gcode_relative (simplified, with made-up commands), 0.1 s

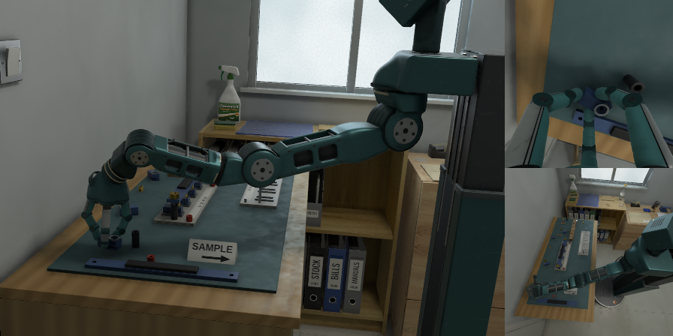R 727 191 897, 10 -2 -99, -97 20 -10, 25, tips 0 -20 152, 18 10 152, -19 11 152. Base. Camera 269 1308 1409, 11 -96 -27, -99 -12 5

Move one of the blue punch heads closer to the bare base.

G91 G1 X-10.5 Y-2.5 Z10.4 A0.3 B0.6 C0.0 S9.9
